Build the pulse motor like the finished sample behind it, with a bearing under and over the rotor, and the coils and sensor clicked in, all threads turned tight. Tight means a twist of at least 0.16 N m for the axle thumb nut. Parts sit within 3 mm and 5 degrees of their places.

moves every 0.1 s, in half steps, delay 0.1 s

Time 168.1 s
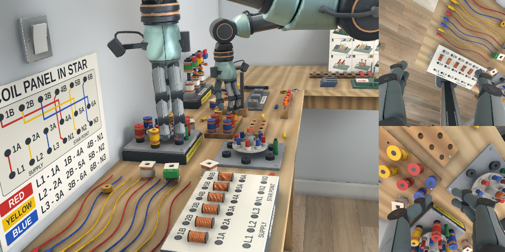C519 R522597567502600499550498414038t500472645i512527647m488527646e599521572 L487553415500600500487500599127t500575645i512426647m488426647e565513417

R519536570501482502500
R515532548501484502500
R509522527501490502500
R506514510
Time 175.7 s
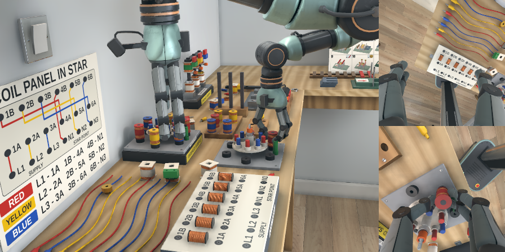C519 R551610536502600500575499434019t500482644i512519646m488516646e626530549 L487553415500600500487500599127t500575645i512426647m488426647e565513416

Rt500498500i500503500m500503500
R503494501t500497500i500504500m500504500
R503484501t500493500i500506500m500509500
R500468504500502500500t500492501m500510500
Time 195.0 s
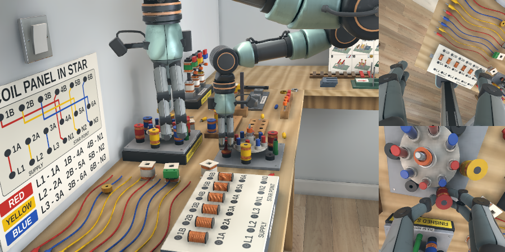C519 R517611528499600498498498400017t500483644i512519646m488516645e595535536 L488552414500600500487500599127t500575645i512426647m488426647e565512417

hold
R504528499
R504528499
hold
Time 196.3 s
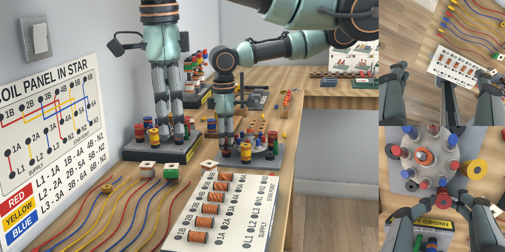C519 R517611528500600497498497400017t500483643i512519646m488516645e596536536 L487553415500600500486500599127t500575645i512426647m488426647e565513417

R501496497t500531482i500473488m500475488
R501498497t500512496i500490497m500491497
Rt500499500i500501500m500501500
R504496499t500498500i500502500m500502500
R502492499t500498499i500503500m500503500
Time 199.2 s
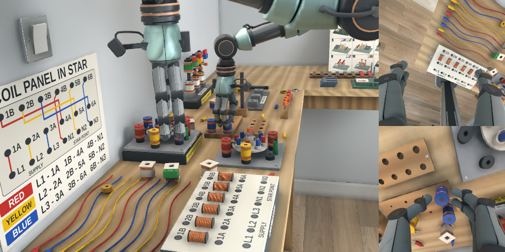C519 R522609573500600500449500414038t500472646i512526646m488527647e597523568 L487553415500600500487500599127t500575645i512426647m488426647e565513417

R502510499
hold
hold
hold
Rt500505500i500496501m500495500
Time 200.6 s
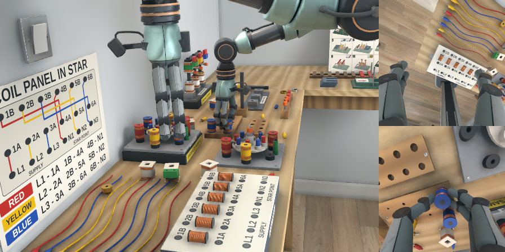C519 R522612573500600500449500414023t500479646i512519647m488518647e596524566 L487553415500600500487500599127t500575645i512426647m488426647e565513417

R501494497t500511497i500492498m500494498
R501488497501502502500t500510497m500494498
R503476492501506502500i500491497m500493498
R503464481500510500500
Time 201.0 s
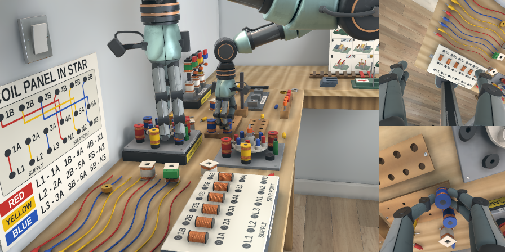C519 R522611573500600500448500414021t500481646i512519647m488518646e597524567 L487553415500600500487500599127t500575645i512426647m488426647e565513417

R502460461500514500500
R502462441500520500500t500510496
R504470423498524501500t500511496i500490497
R503482410498526501500t500513495i500489496m500491497
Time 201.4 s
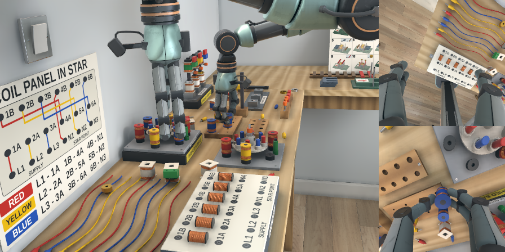C519 R522604566499600500439500420020t500481646i512519647m488518647e600524567 L487553415500600500487500599127t500575645i512426647m488426647e565513416

R504496412498524501500
R503504426499522503500
R503508447499518503500
R503510469498512501500
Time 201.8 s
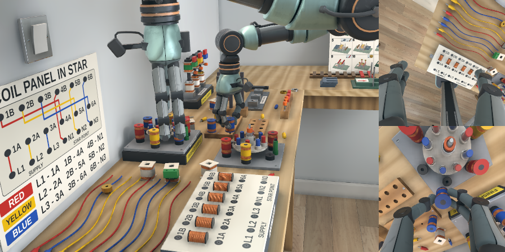C519 R523603548498600499426498432020t500481645i512519647m488517647e602530557 L487553414500600500486500599127t500575645i512426647m488426647e565513416

R503508486500506500500
R503504497500502500500
R502500499
hold
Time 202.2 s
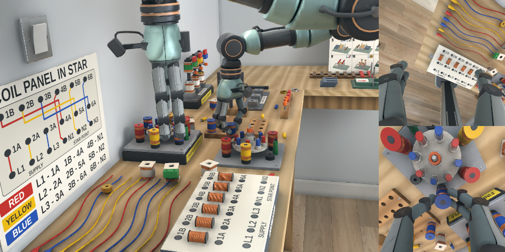C519 R523605544498600499422498437020t500481645i512519647m488517647e602532553 L487553415500600500487500599127t500575645i512426647m488426647e565513417

hold
R502502499t500523489i500480492m500482493
R503508501500502500500t500536478i500469485m500471486
R504514500t500541472i500465481m500467482
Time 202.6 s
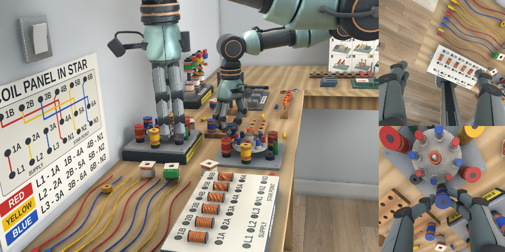C519 R523606544498600499422498437019t500482645i512518647m488517646e602532553 L487553415500600500487500599127t500575645i512426647m488426647e565513417

R504518499500500500500i500464480m500467482
R504520499
R502518499
R502520499t500539474
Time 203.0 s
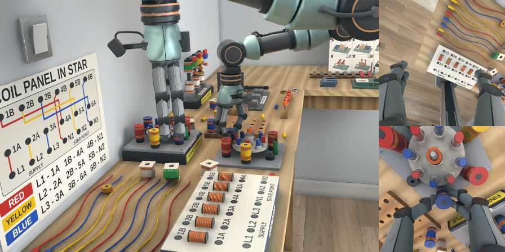C519 R523610544498600499422498437017t500483644i512518647m488517646e601532551 L487553415500600500487500599127t500575645i512426647m488426647e565513417

R504522499
R504526499
R502528499t500540473i500465482
R504530499
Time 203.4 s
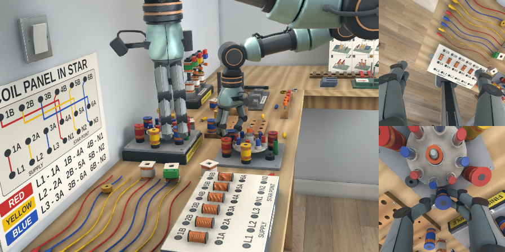C519 R523611544497600499422497437017t500483644i512518646m488516645e601532550 L488552414500600500487500599127t500575645i512426647m488426647e565512416

R504528499
hold
hold
R504518499
R504510499
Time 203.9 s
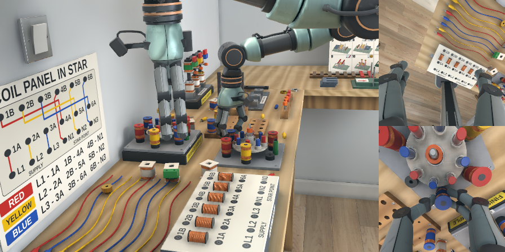C519 R523611544497600499422497437017t500482644i512517646m488516645e600532550 L488552414500600500487500599127t500575645i512426647m488426647e564512416

R504502499
R504494499
R503492497
hold
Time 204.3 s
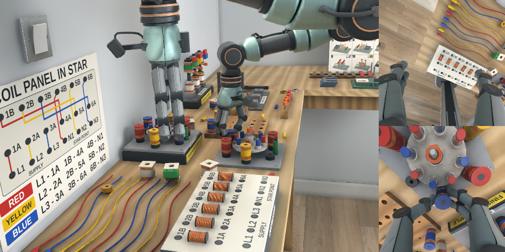C519 R523611544498600498422498437017t500482644i512518646m488516646e601532551 L487553415500600500486500599127t500575645i512426647m488426647e564512416

hold
hold
R503496497t500532482i500473488m500475488
R501498497t500512496i500490497m500491497
Rt500499500i500501500m500501500
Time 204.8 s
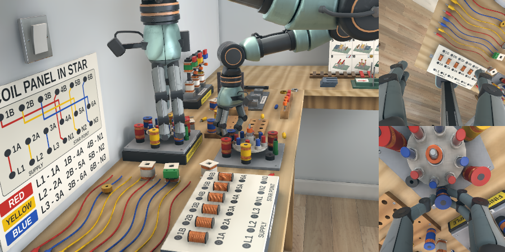C519 R523611544498600498422497437018t500482644i512518646m488516646e601532551 L487553415500600500487500599127t500575645i512426647m488426647e565513417

Rt500498500i500502500m500502500
R504494499t500498500i500503500m500503500
R504486499t500497500i500504500m500504500
R503472503500502500500t500493500i500507500m500509500
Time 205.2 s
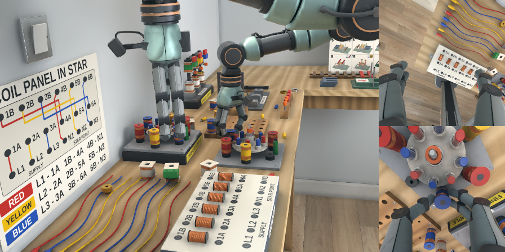C519 R523610544498600498422498437024t500479645i512520647m488519646e601532551 L487553415500600500487500599127t500575645i512426647m488426647e565513417

R502460510500504500500t500493500
R500456526500508500500t500496500m500505500
R497458546502510499500t500499501
R495470569502512499500
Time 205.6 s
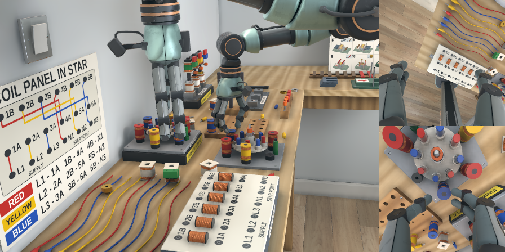C519 R523603547498600499420498440038t500472645i512526647m488527646e602530556 L487553414500600500486500599127t500575645i512426647m488426647e565513417

R492482587500514500500
R494492597499516498500
R493494600500516500500
R492496598502516499500
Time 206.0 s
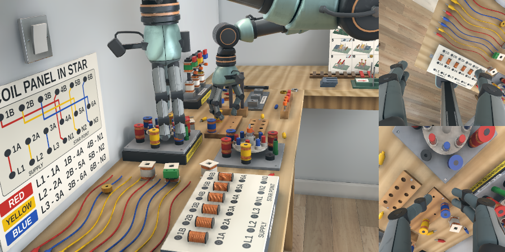C519 R521599564499600499414499448038t500472646i512527647m488527646e599523569 L487553415500600500486500599127t500575645i512426647m488426647e565513417

R492498598502516499500
R492504594500514500500
R492510594500514500500
R495520579502514499500
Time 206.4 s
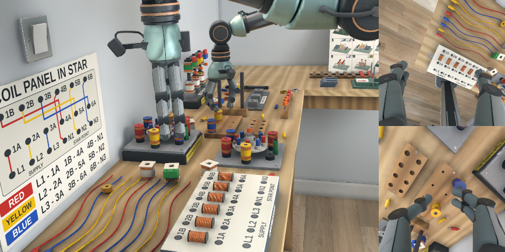C519 R519599585500600499409499458038t500472646i512527647m488527646e594516577 L487553415500600500487500599127t500575645i512426647m488426647e565513416

R498526559503512501500
R499524535503510501500
R500516517502506499500
R501508504
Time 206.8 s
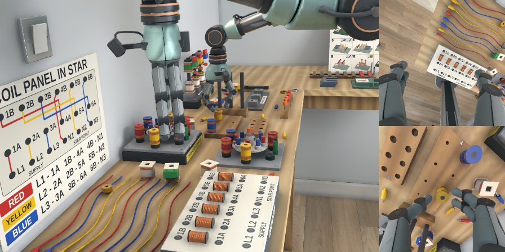C519 R517605599500600500406500467038t500472646i512527647m488527646e588515576 L487553415500600500487500599127t500575645i512426647m488426647e565513416

hold
hold
hold
R503504501
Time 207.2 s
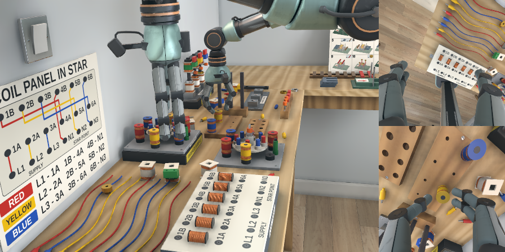C519 R517606600500600500405500468038t500472646i512527647m488527646e586515575 L487553415500600500486500599127t500575645i512426647m488426647e565513416

R501510502
R500516500
R499520498
R501518497
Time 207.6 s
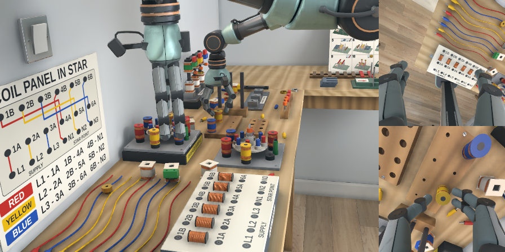C519 R517609600500600500405500468038t500472646i512527647m488527646e584516573 L487553415500600500487500599127t500575645i512426647m488426647e565513416

R502510499
hold
hold
hold
Rt500505500i500495500m500496500
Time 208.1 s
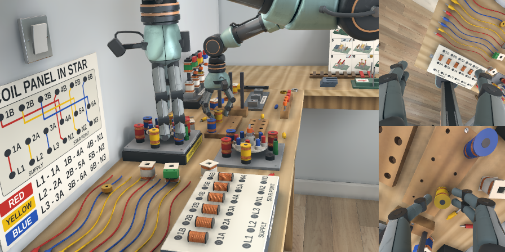C519 R517612601500600500405500468038t500472646i512527647m488527646e582517571 L487553415500600500486500599127t500575645i512426647m488426647e565513416

hold
Rt500505500i500495500m500496500
Rt500505500i500495500m500496500
Rt500505500i500495500m500496500
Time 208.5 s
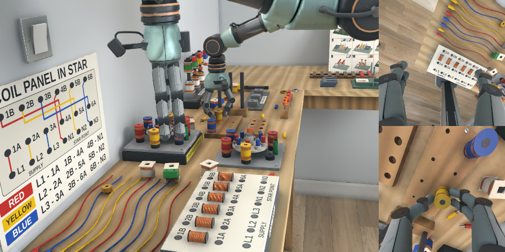C519 R517612601500600500405500468028t500477646i512522647m488523646e582517571 L487553415500600500487500599127t500575645i512426647m488426647e565513416

Rt500505500i500495500m500496500
Rt500500499i500499500m500496501
Rt500499499m500496500
Rt500504499i500497499m500499500
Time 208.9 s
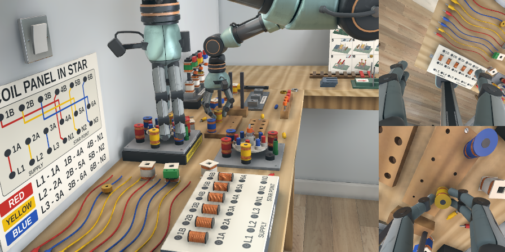C519 R517612601500600500405500468024t500479646i512520647m488519647e582517571 L487553415500600500487500599127t500575645i512426647m488426647e565513416

Rt500511497i500493498m500497498
Rt500513497i500492498m500496498
Rm500494498
R503492497501502502500t500509497i500491497
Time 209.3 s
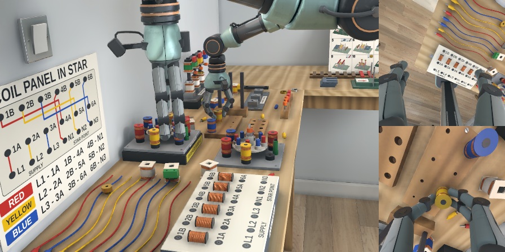C519 R517612601500600500405500468021t500482645i512520647m488519646e582517571 L487553415500600500487500599127t500575645i512426647m488426647e565513416

R503486497
R505474491500506500500
R511458478500514500500
R522450457500522500500
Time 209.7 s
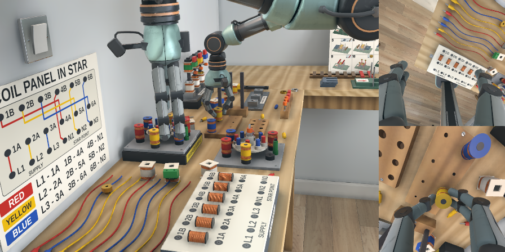C519 R517608599500600500404500471021t500482646i512520647m488519646e584516573 L487553415500600500487500599127t500575645i512426647m488426647e565513416

R532450434499528503500
R539460415499530503500t500510496i500490497m500493498
R543472403498532501500t500512495i500489496m500492497
R545484398498532501500t500513495i500488496m500491497
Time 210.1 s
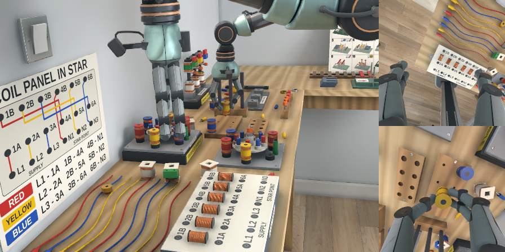C519 R524600585499600501400499491020t500482646i512520647m488519646e598514579 L487553415500600500487500599127t500575645i512426647m488426647e565513416

R544494399498532501500
R545500398500534500500
R544502400500532500500
R541508408498530501500
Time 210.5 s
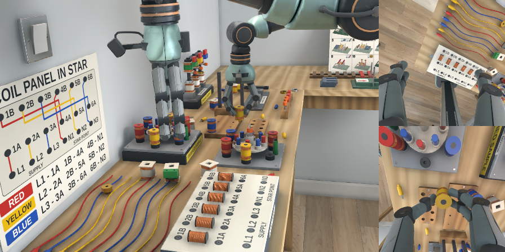C519 R533599564499600501401498515020t500482645i512520647m488518646e609518576 L487553415500600500486500599127t500575645i512426647m488426647e565513416

R535518421499530503500
R525522445500524500500
R516522465500516500500
R507514486500508500500
